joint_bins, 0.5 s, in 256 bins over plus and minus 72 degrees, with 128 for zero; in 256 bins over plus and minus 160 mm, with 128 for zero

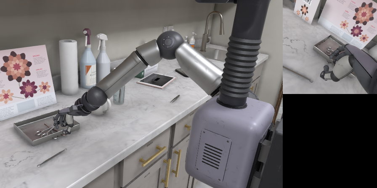R joints 125 -1 31 88 -116 -15 129, 594 93 56, 8 39 -92, 100 -2 7, 15, tips 14 20 90, 14 58 91, 6 36 62, -8 33 56. Torso joints 789. Camera -106 578 558, 54 -75 -38, -79 -61 6

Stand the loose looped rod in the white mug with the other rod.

108 146 147 134 101 126 135 47 128 128 128 128 128 128 128 128 128 128 128 128 128
